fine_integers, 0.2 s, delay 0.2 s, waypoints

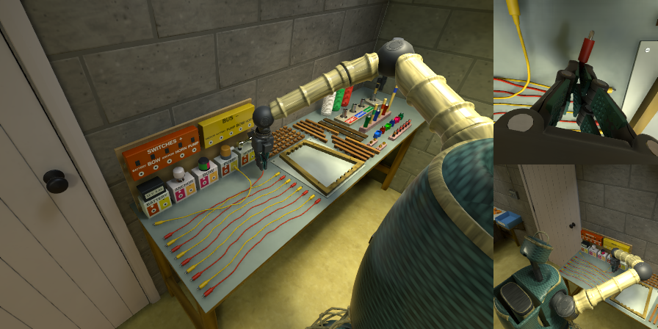R 754 -109 69, -2 0 -100, -19 -98 0, 5. Camera 100 458 762, 63 -46 -63, -59 -81 1
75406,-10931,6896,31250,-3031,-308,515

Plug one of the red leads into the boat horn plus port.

76743,-10345,5548,31374,525,-306,0
